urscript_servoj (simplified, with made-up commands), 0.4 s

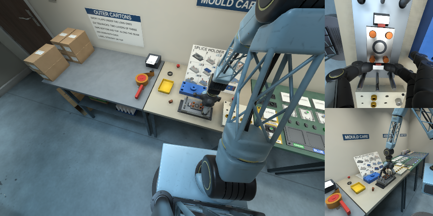R joints -5 26 -7 136 7 16 1, 509 -16 20, 4 -2 -100, 99 -14 4, 25, tips 0 -27 157, 30 94 176, 0 22 160, -30 96 175. Torso joints 504. Base. Camera 7 213 788, 51 7 -86, 14 -99 0
servoj([-0.0822, 0.4539, -0.1184, 2.3803, 0.1169, 0.2731, 0.0105])
rq_move(213)
set_thumb([0.000, -0.027, 0.157])
set_index([0.030, 0.094, 0.176])
set_middle([0.000, 0.022, 0.160])
set_ring([-0.030, 0.096, 0.175])
set_torso([0.504])
set_base([0.000, 0.000, 0.0000])

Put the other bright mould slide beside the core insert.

servoj([-0.0930, 0.4226, -0.1300, 2.3810, 0.1096, 0.3028, 0.0170])
rq_move(190)
set_thumb([0.000, -0.035, 0.158])
set_index([0.030, 0.108, 0.169])
set_middle([0.000, 0.031, 0.160])
set_ring([-0.030, 0.109, 0.168])
set_base([0.000, 0.000, 0.0001])
